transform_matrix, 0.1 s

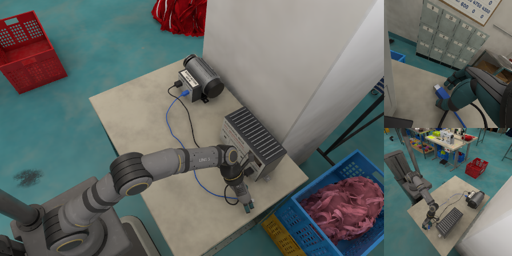R 579 -204 18, 30 -12 -95, -36 -93 1, 34, tips 12 16 105, 18 62 105, 3 63 105. Base. Camera 231 -312 925, 33 43 -84, 82 -57 3
matrix: 0.885 -0.358 0.299 0.579 -0.337 -0.934 -0.120 -0.204 0.322 0.005 -0.947 0.018; gripper: 0.034; thumb: 0.012 0.016 0.105; index: 0.018 0.062 0.105; middle: 0.003 0.063 0.105
base: 0.000 0.000 0.000

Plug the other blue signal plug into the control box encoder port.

matrix: 0.885 -0.358 0.299 0.579 -0.337 -0.934 -0.122 -0.204 0.323 0.008 -0.946 0.014; index: 0.018 0.063 0.105
